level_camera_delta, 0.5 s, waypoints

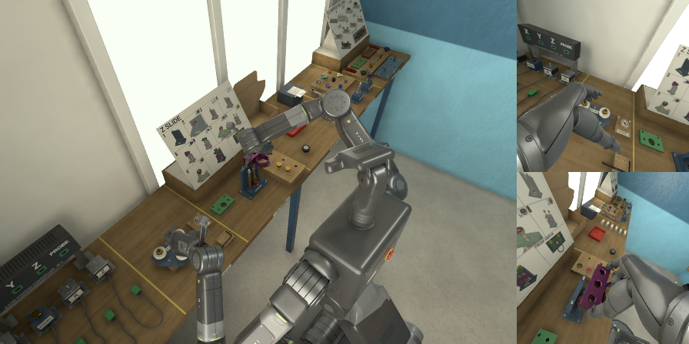R -27 918 919, -20 97 16, 62 0 78, 62, tips 15 -4 124, 15 102 125, 7 45 63, -10 43 56, -22 41 51. L -248 931 578, 4 64 76, 100 0 -6, 96, tips 15 12 123, 21 -106 124, 4 -106 125, -13 -107 122, -28 -104 102. Base. Camera 1145, -1 74 67, 100 2 0

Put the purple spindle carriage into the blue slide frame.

R497513504500498500485t503544497i502455501m500500500r500500500l500500500 L499500500 B500500500
